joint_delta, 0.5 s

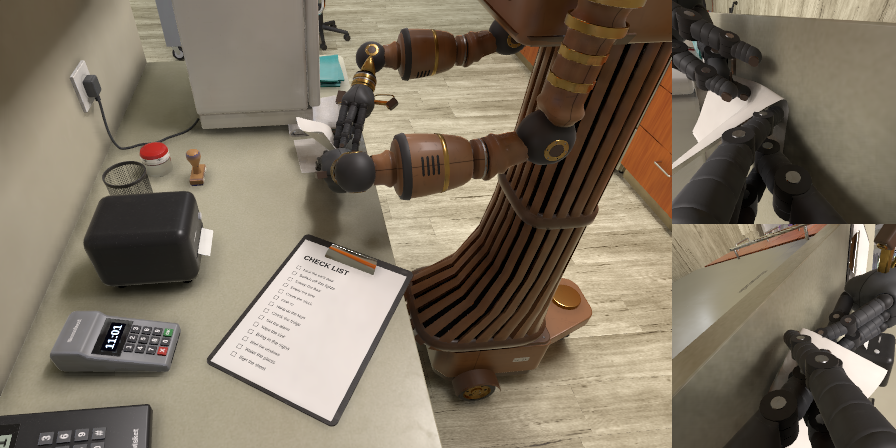R joints -16 -8 103 47 -71 -78, 418 -20 912, 33 75 -57, 25 51 82, 0, tips 0 28 139, 23 9 156, 0 39 157, -23 10 156. L joints 0 2 87 -123 81 93, 467 64 900, 13 -81 -57, -10 56 -82, 0, tips 0 -24 142, 23 -9 155, 0 -37 158, -23 -9 155. Torso joints 931. Camera 539 932 1551, -7 -73 -69, -100 10 0

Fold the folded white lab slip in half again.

R501500497501500499500t500510493i500500500m500478499r500501500 L501500498499501501500t500489493i500500500m500524499r500504499
